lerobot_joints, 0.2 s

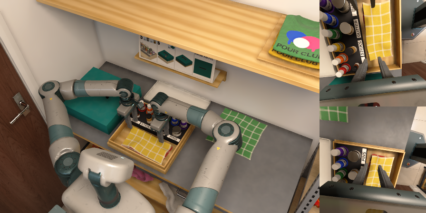R joints 99 -4 -98 89 -81 81 -5, 518 162 93, 0 0 -100, -99 -12 0, 40. L joints 89 64 -86 122 91 -93 -24, 496 344 93, 0 0 -100, -99 -13 0, 40. Torso joints 624. Base. Camera -155 -443 1404, 48 43 -77, 61 -79 -7
{"right_j1.pos": 98.7, "right_j2.pos": -4.3, "right_j3.pos": -98.2, "right_j4.pos": 88.6, "right_j5.pos": -81.2, "right_j6.pos": 81.2, "right_j7.pos": -5.1, "right_grip.pos": 31, "left_j1.pos": 88.6, "left_j2.pos": 64.0, "left_j3.pos": -85.6, "left_j4.pos": 122.4, "left_j5.pos": 90.8, "left_j6.pos": -92.9, "left_j7.pos": -24.4, "left_grip.pos": 31, "t1.pos": 623.8, "forward.pos": 0.0, "left.pos": 0.0, "turn_left.pos": 0.0}

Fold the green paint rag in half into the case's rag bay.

{"right_j1.pos": 99.2, "right_j2.pos": -3.0, "right_j3.pos": -98.3, "right_j4.pos": 89.9, "right_j5.pos": -81.0, "right_j6.pos": 81.1, "right_j7.pos": -5.2, "right_grip.pos": 31, "left_j1.pos": 90.3, "left_j2.pos": 62.9, "left_j3.pos": -87.2, "left_j4.pos": 122.5, "left_j5.pos": 91.4, "left_j6.pos": -92.5, "left_j7.pos": -23.1, "left_grip.pos": 31, "t1.pos": 621.0, "forward.pos": 0.0, "left.pos": 0.0, "turn_left.pos": 0.0}
